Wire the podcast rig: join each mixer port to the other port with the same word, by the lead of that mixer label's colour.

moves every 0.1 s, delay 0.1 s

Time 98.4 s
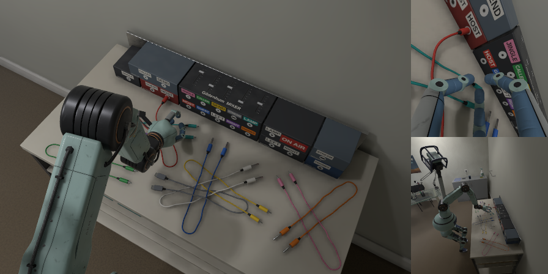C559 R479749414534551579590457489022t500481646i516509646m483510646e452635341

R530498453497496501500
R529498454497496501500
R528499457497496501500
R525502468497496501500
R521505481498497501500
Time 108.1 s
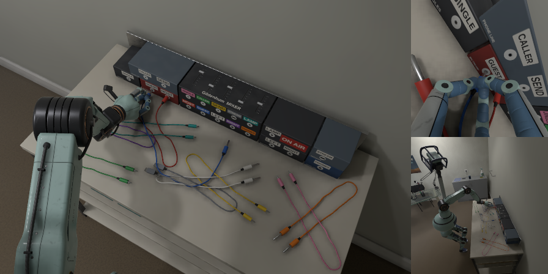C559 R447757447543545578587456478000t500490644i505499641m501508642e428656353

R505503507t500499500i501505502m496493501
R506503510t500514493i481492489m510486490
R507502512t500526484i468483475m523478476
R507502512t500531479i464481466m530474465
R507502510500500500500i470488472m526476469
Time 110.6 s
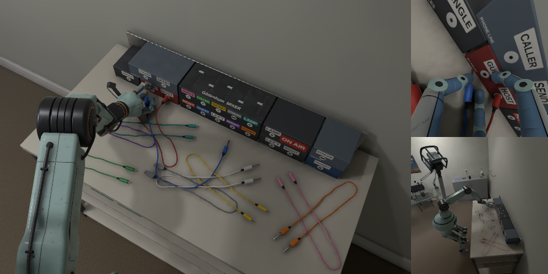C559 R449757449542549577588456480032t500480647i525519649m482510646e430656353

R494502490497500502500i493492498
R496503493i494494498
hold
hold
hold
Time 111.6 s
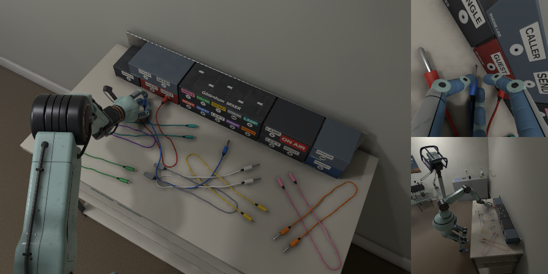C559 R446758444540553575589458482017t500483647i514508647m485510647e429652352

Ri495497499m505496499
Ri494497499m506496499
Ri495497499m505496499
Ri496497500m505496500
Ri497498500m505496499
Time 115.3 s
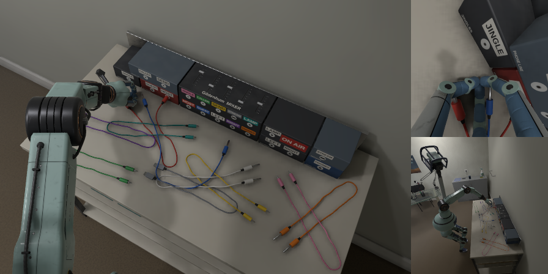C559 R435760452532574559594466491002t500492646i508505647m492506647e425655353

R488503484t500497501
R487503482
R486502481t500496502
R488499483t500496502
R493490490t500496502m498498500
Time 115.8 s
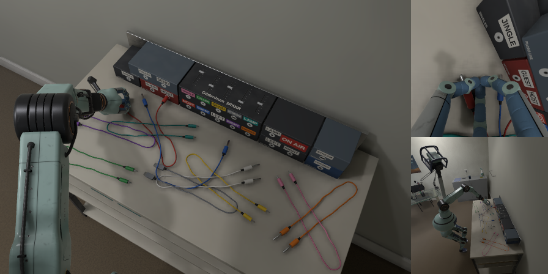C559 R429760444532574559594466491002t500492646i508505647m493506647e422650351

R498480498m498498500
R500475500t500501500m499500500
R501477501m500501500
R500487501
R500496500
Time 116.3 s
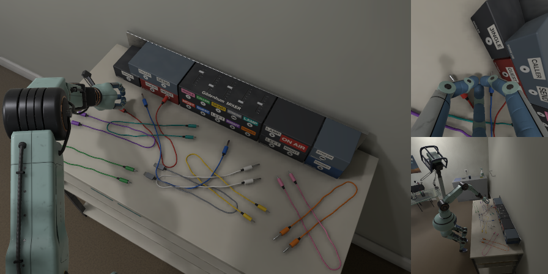C559 R428750443532574559594466491003t500490647i508505647m491504647e422642347

hold
hold
R503497498501497500500t500492500i507504500m493504500
R506494497502494499500t500489500i510506500m490506500
R512491493504489499500
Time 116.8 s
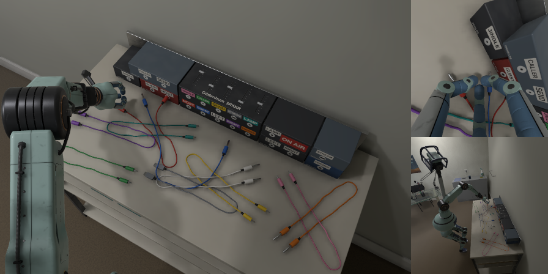C559 R428748442531573561594466493010t500486647i511506647m489506646e422640347

R516491489505485499500i505503500m495503500
R519494486505484499500
R521498486505483499500
R522500485506482499500
R523501484506482499500
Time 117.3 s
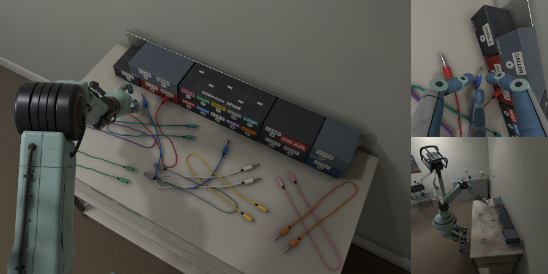C559 R438745436514567573592463516025t500479647i518510647m482510646e433632343

R522501484506481499500
R520503486506481500500
R515508493505484500500
R510512501504487500500
R504512506503492500500
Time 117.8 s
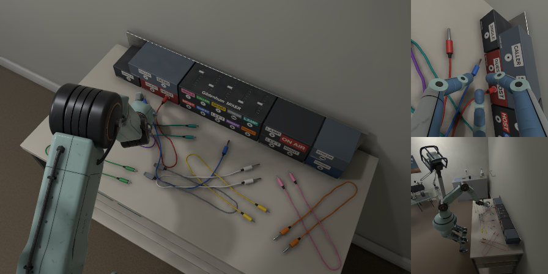C559 R448747430490559580583460539025t500479647i518510647m482510646e448633341

R501510508
R499505506500499500500
hold
hold
hold
hold
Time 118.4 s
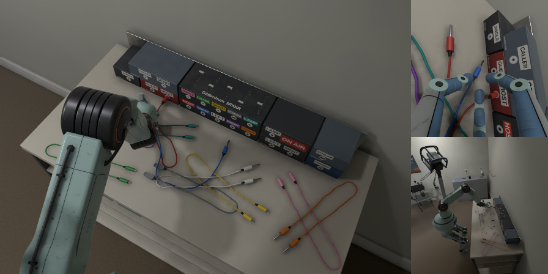C559 R448751433486558581580459543025t500479647i518510647m482510646e451638343

R500502506501497500500t500501499i499500500m501500500
R501505512501493500500
R501510518500489500500
R501514521500487500500
R501515516500490500500
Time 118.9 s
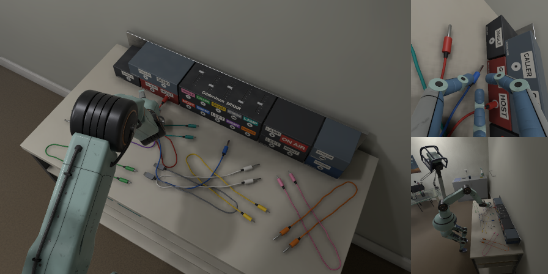C559 R448754439476557579575459552024t500480646i517510647m483510646e453643345

R501514509500495500500
R500511504500498500500
R500508502t500505500i496497500m504497500
R500507501t500509500m503497500
R499507501t500504500i496497500m503496500
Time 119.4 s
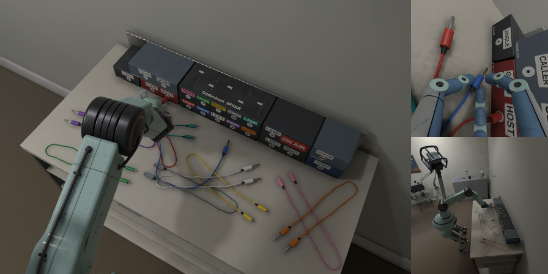C559 R448759442471557577570458558019t500483646i516509647m486510646e455651348

Rt500501500i496497500m500497500
Rt500497501i496498500m498498500
Rt500502500i497498498m502495498
Rt500504499i496498497m505494497
R500502500
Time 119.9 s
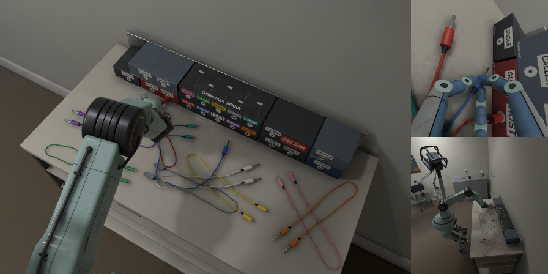C559 R448760443471557577570458557011t500487646i511506646m488511646e455652348

R500500500
R500496500
R500491499
R501486497
R503484495
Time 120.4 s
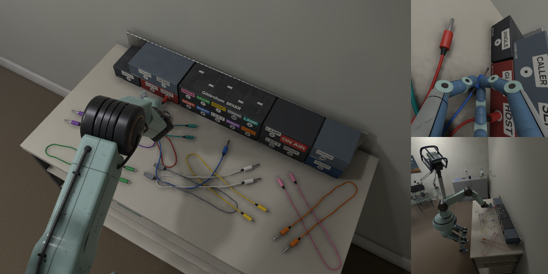C559 R448757442471557577571459558008t500487646i508504644m489510646e455650347

R502486494t500503499i501500501m503495499
R501490495
R501495498m503495498
hold
hold
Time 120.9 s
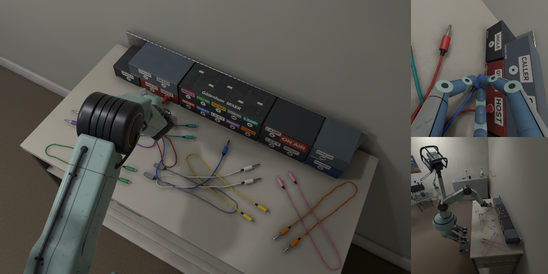C559 R449752440471557577571459558009t500487647i509505645m489510647e456645345

hold
R499498500500502500500
R498496500500506500500t500505498i498499499m504495498
R496494499500511500500t500505497m505494497
R494493499500516500500
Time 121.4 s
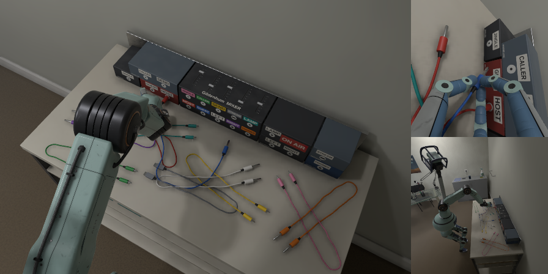C559 R449751440475557578574459553009t500487647i508504645m489510647e455643345

R493491499500518500500
R493490498500519500500i499500499
R493493498500520500500
R494495499500520499500t500506498i498499499m506493496
R494501499500520499500t500507497i497499498m507492495
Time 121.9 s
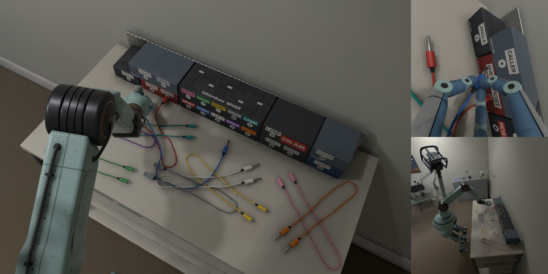C559 R446746439503557582588459525007t500487646i507504643m489510647e444637344

R494505499500520500500t500508497i496498498m509492495
R493508499500520500500t500509496i496498498m510491494
R494509499500520500500t500510495i495497497m511490493
R496511501500518500500m510489493
R498513504500515500500
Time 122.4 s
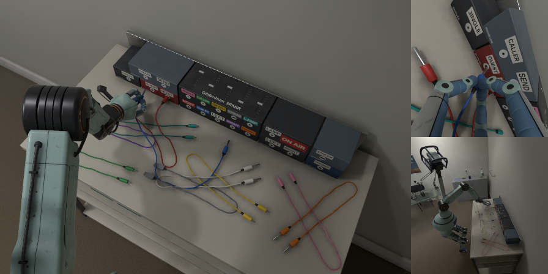C559 R443750438531557576591459493004t500488646i504503642m490510646e432639347

R502513508500510500500
R505511511500506500500
R506508510
R504505507
hold
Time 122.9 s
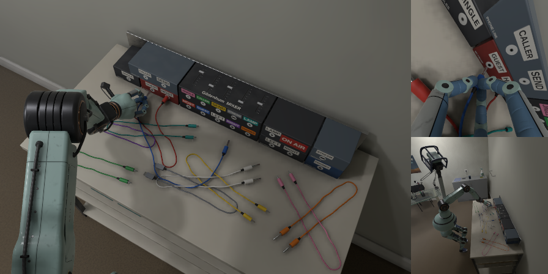C559 R445755443541557571589459481004t500488646i504502642m490510646e428648350

R501500501
hold
Rm509488493
hold
R501499501
R503499503
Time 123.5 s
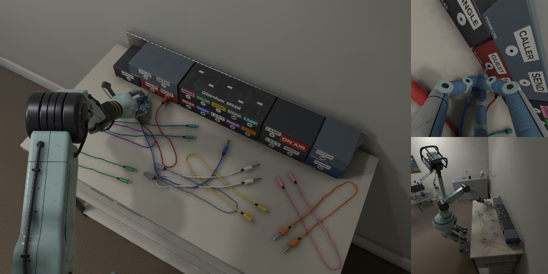C559 R445755444541557571589459481004t500488646i504502642m490510646e428649351

R504499505501500499500
R504500506502501499500
R503502507503503498500
R502504507504504497500
R500505504503502498500
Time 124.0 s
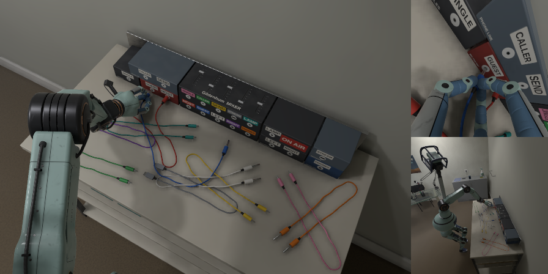C559 R447755446543554572588458478004t500488646i504502642m490510646e428652352

R500504502502501499500
R501503501
hold
hold
hold
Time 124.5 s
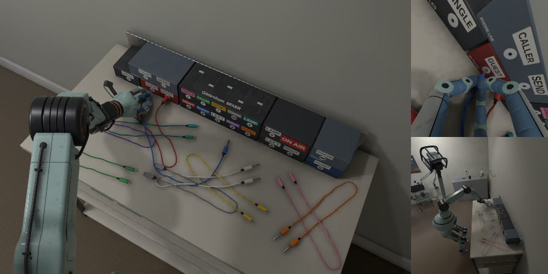C559 R447757447546551572587457475004t500488646i504502642m490509646e427655352

R501502501m509487493
Rt500508496i497498499m509491495
R501503500501498499500t500503498i499499499m503496498
R501505500503496498500t500499500i501500500m499500500
R502506499503495498500t500497500i503501500m497501500
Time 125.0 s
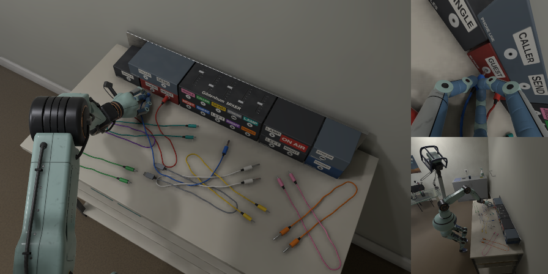C559 R447757447546549574587457476005t500488646i504502642m489510646e427655352

R502506499503495498500i502501500
R501505499502497498500t500510495i494497497m511489493
Rt500511496i494497498m511490494
R500502500t500507497i496498499m507493496
R501501501t500507497i494497498m508493496
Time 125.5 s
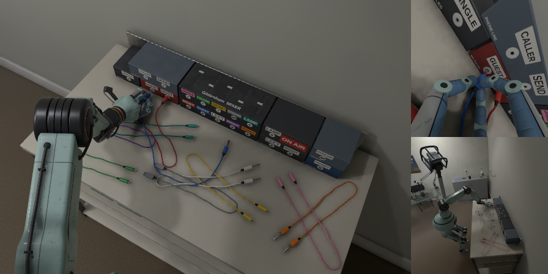C559 R447758447543545578587455478008t500487646i508504643m489509646e428657353

R501500501t500508496i493496497m509492495
R501499501t500509496i492496496m510491494
R502499503t500510495i491495495m511491493
R504499506i490495495m512490492
R505500509t500511494i490494494m514490491
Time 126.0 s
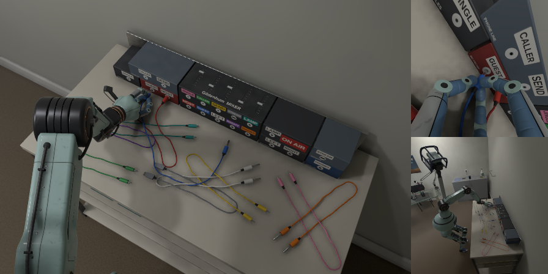C559 R447757447543545578587455479008t500487646i507504643m489509646e428656353

R507500512
R508502512t500512495i493496496m513488492
R509503514t500511495i492496496m513487491
R508504512t500512494i492495495m512486490
R506505507t500512494i490495494m511486491
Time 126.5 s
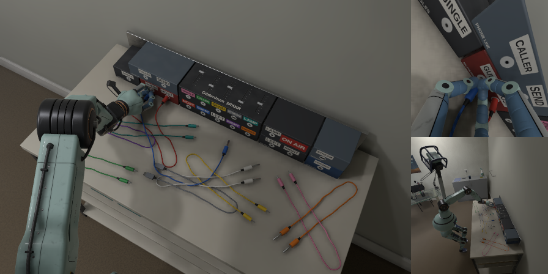C559 R450756452543545578587455478000t500490645i503501641m496509643e429658353

R505504504t500513493i489495493m512486490
Rt500513493i488494493m513487490
Rt500513492i488494491m514486488
Rt500514492i487493491
Rt500498501i505504504m495497502
R500502500t500510495i491496496m509489493
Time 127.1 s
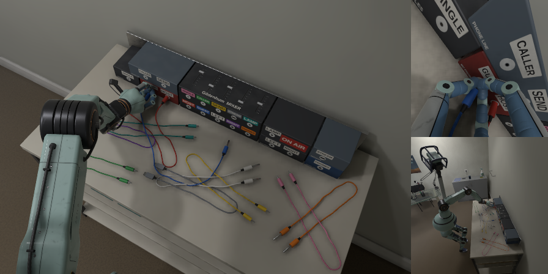C559 R451757454543545578587455478000t500491645i503501641m497508643e430660354

R500501500t500520487i480490484m520482481
R500500500t500512493i488493491m513490490
Rt500500499i500499499m501499499
R500501500t500490501i510507503m488504503
Rt500490501i511509503m487504503
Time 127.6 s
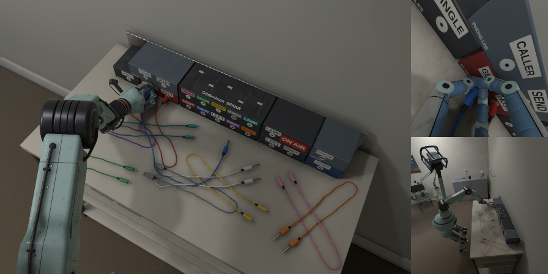C559 R451757454543545578587455478000t500490645i504500642m497508643e430659354

Ri512509504m488503503
Rt500496501i509507504m492501502
Ri509506504m496499501
Ri510507505
R500499500i512508505
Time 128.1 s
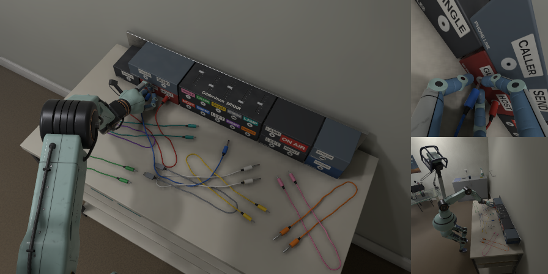C559 R451757453543545578587455479019t500480646i511506643m483510646e430659354

R498499496499500501500i513508505m499500500
R496499493498500502500i513508505
R495499490497500502500i510506504
R493500487496500502500
R493500487497500502500i497498499
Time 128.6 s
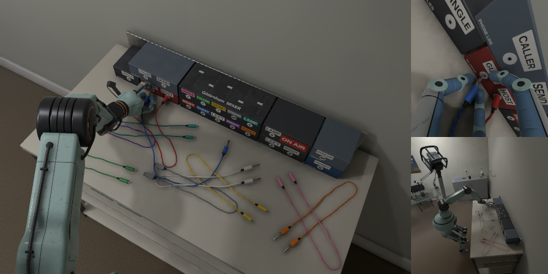C559 R449757450542549577588456480030t500480646i524514649m482510647e430656353

R494502488497500501500i494496497
R495504491498500501500i493496497
R497504495
R498502498499500500500
hold
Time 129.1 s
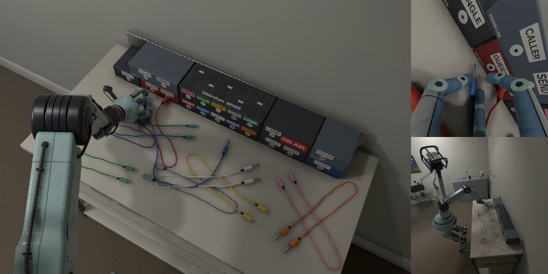C559 R446758445541552575589457482025t500480646i518511646m482511646e429653352

R500500500
Rt500505500i496498500m504497500
hold
Rt500499500i496498500m504497500
Rt500498500i496497500m505497500
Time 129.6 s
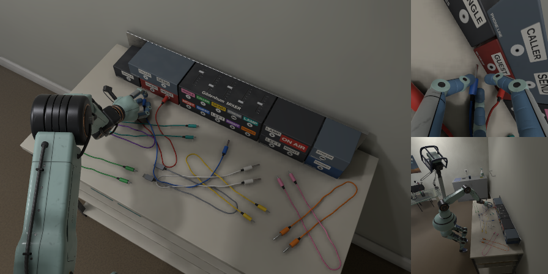C559 R446758445541553575589457482019t500483647i515509646m484510647e428653352

Ri496497500m505497500
Ri496497500m505497500
Ri496498500m506496499
Ri496498500m506496499
Ri496498500m506496499
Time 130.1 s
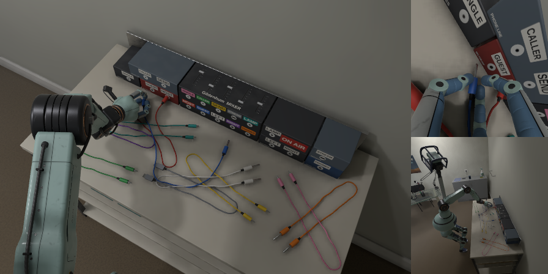C559 R446758445541553575589457482012t500480647i510505647m491507647e428653352

Ri495497500m505496499
Ri495497500
Rt500508497i493496495m508494494
Rm508494494
Rt500508497i493497495m509494494
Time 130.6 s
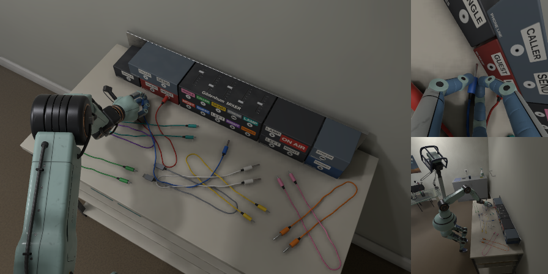C559 R446758445541553575589457482005t500481647i506502646m494504647e428653352

hold
hold
hold
hold
Ri495500498m507495496
Rt500501499i501504500m500498498
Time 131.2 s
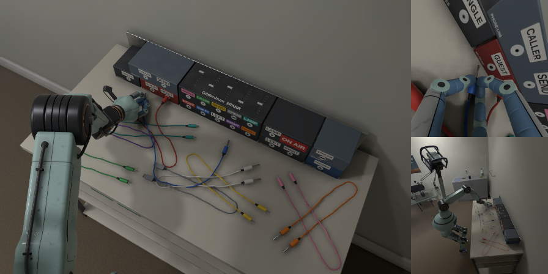C559 R446758445541553575589457482003t500484646i505500645m494505647e428653352

Rt500498500i508508501m493503499
Rt500497501i511509502m490504500
Rt500497501m489504500
Rm490503501
Rm496501500
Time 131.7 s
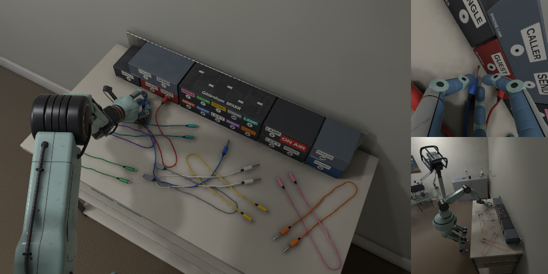C559 R446758445541553575589457482018t500482646i514508647m486508646e429653352

Rm500500501
Rm502500500
R500499500
hold
R500499500
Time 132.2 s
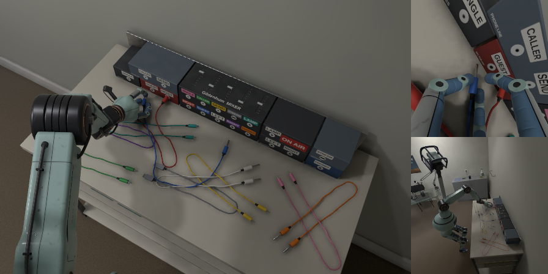C559 R446758445541553575589457482022t500481647i517509647m483510647e429653352

R499497499m499500500
R498494497
R496488493500499501500
R494480489498497501500
R493472484496494501500
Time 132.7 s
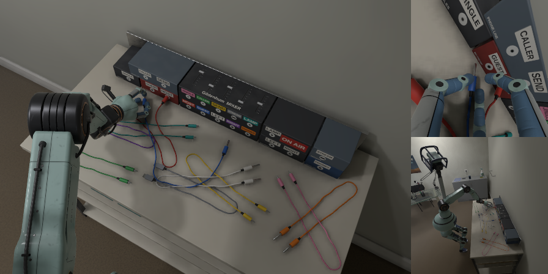C559 R445755443540553575589457483023t500481647i517509647m483510647e428649351

R492467480495490502500
R493473478494487503500
R495486478492486504500
R497502483492487503500
R499516492494490502500
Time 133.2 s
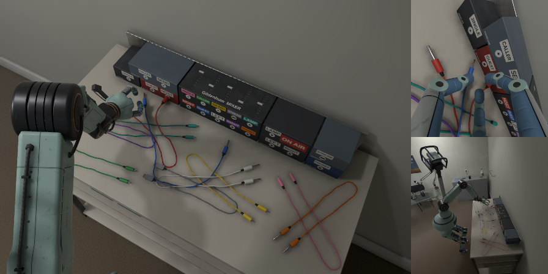C559 R441742433526560576591459501023t500481647i517509647m483510647e433630341

R501520501496493501500
R502516506
R501509506
hold
hold
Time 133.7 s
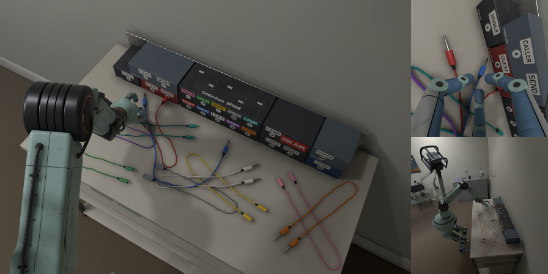C559 R441750432514567573591462517023t500481647i517509647m482510647e436633343

hold
R502501503501497500500
R504503506502495500500
R507506509503491500500
R509507513504488500500
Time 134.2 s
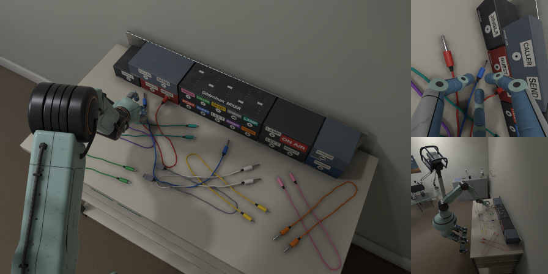C559 R442751434510565575590462521023t500481647i517509647m482510647e437635344

R510508515505486501500
R510509515506485501500
R509509513505487500500
R506510510503490500500
R503511507502494500500
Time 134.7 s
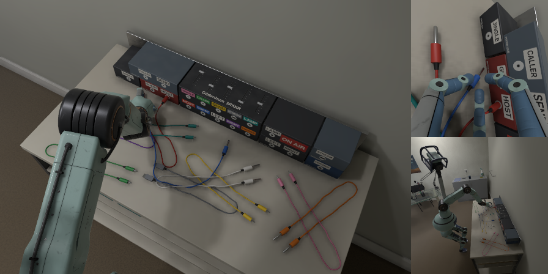C559 R447755442491559580583460539023t500481647i517509647m482510647e447644347

R501512503
R500509502
R500506501t500505500i494497499m504498500
R500505500
R500506500t500504500m503497500
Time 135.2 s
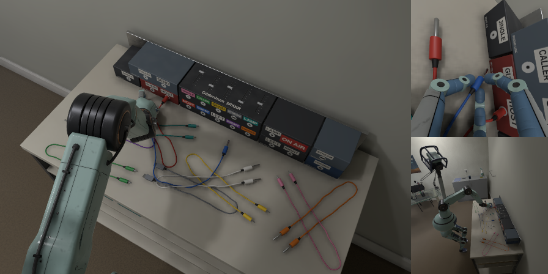C559 R447759443488557581582459541017t500485646i514508647m485510646e449649349

Rt500499501i499500500m500498500
Rt500502499i496497498m504495498
Rt500502499i495497497m505494497
hold
R501502500
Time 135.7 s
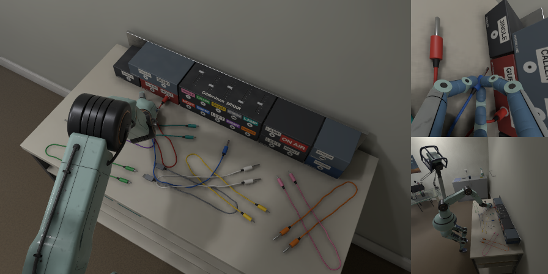C559 R447760443488557581582459541009t500488645i508504644m488510646e449650349

R501499500
R500495499500500500500
R500491498
R501486497t500502499i501501501m502496498
R501484495
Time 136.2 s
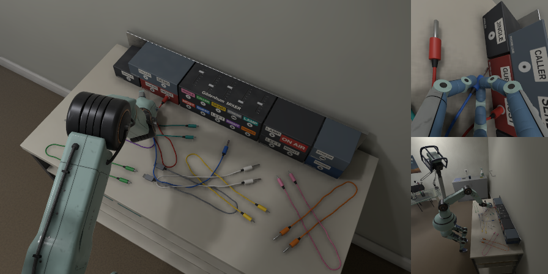C559 R447757443488557581582459541008t500486646i507504643m488509646e449648348

R500486494m502496499
R500491495
R501495498
hold
R500500500
